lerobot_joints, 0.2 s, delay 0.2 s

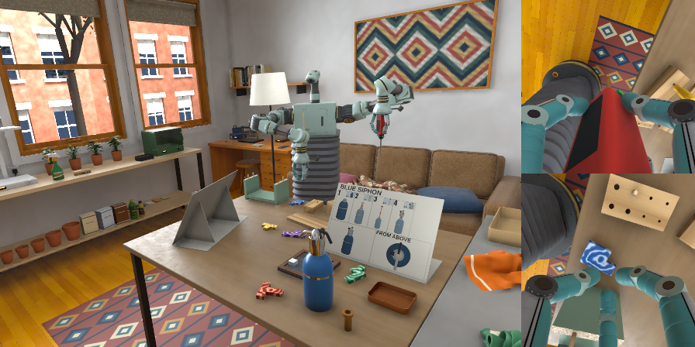R joints 91 17 -106 94 -115 89 -92, 472 -38 169, -2 0 -100, 80 -60 -1, 20, tips 0 -18 146, 15 9 146, -16 9 147. L joints 127 62 -108 99 -117 128 11, 424 391 418, 0 1 -100, 94 34 0, 38, tips 0 24 144, 18 -21 144, -30 -3 144. Torso joints 410. Base. Camera 2322 215 705, -93 -25 -26, -24 97 -7
{"right_j1.pos": 91.3, "right_j2.pos": 16.7, "right_j3.pos": -105.9, "right_j4.pos": 94.2, "right_j5.pos": -114.6, "right_j6.pos": 89.0, "right_j7.pos": -92.4, "right_grip.pos": 14, "right_thumb_x.pos": 0.0, "right_thumb_y.pos": -18.1, "right_thumb_z.pos": 146.1, "right_index_x.pos": 15.0, "right_index_y.pos": 8.9, "right_index_z.pos": 146.2, "right_middle_x.pos": -15.5, "right_middle_y.pos": 8.8, "right_middle_z.pos": 146.6, "left_j1.pos": 126.5, "left_j2.pos": 61.8, "left_j3.pos": -108.1, "left_j4.pos": 99.3, "left_j5.pos": -117.0, "left_j6.pos": 128.3, "left_j7.pos": 10.6, "left_grip.pos": 27, "left_thumb_x.pos": 0.0, "left_thumb_y.pos": 23.6, "left_thumb_z.pos": 144.3, "left_index_x.pos": 18.0, "left_index_y.pos": -21.0, "left_index_z.pos": 144.5, "left_middle_x.pos": -29.6, "left_middle_y.pos": -2.5, "left_middle_z.pos": 144.2, "t1.pos": 409.6, "forward.pos": 0.0, "left.pos": 0.0, "turn_left.pos": 0.0}

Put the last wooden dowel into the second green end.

{"right_j1.pos": 83.9, "right_j2.pos": 2.2, "right_j3.pos": -106.2, "right_j4.pos": 69.8, "right_j5.pos": -114.5, "right_j6.pos": 86.3, "right_j7.pos": -92.9, "right_grip.pos": 14, "right_thumb_x.pos": 0.0, "right_thumb_y.pos": -18.2, "right_thumb_z.pos": 146.1, "right_index_x.pos": 14.7, "right_index_y.pos": 8.6, "right_index_z.pos": 146.2, "right_middle_x.pos": -15.7, "right_middle_y.pos": 8.8, "right_middle_z.pos": 146.6, "left_j1.pos": 126.6, "left_j2.pos": 61.8, "left_j3.pos": -108.0, "left_j4.pos": 99.3, "left_j5.pos": -117.0, "left_j6.pos": 128.4, "left_j7.pos": 10.5, "left_grip.pos": 16, "left_thumb_x.pos": 0.0, "left_thumb_y.pos": -12.5, "left_thumb_z.pos": 120.2, "left_index_x.pos": -22.8, "left_index_y.pos": 9.2, "left_index_z.pos": 103.5, "left_middle_x.pos": 21.4, "left_middle_y.pos": 14.4, "left_middle_z.pos": 102.2, "t1.pos": 409.7, "forward.pos": 0.0, "left.pos": 0.2, "turn_left.pos": 0.0}
